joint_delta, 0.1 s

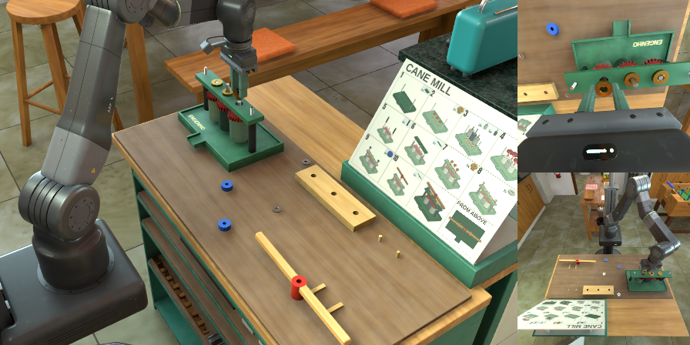R joints -27 42 64 0 74 27, 612 209 196, 0 0 -100, 0 100 0, 30. Torso joints 472. Base. Camera -90 -961 1019, 43 65 -63, 84 -54 1

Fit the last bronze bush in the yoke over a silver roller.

R500502501500497500470 B500500500
